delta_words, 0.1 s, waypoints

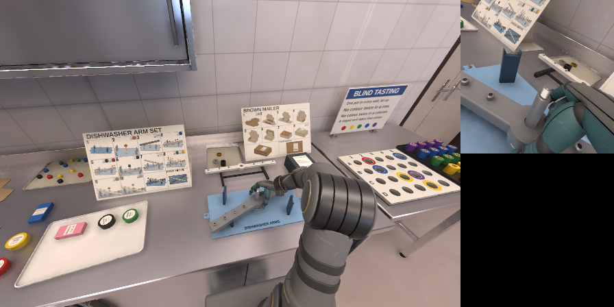R 111 575 440, -35 90 -24, -56 0 83, 46, tips 12 -1 105, 12 79 105, 5 37 62. Base. Camera 625, 0 61 80, 100 0 0

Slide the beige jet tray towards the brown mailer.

R up 33 tipaway 0 close 1t500500500i500501500m500500500 B500500500
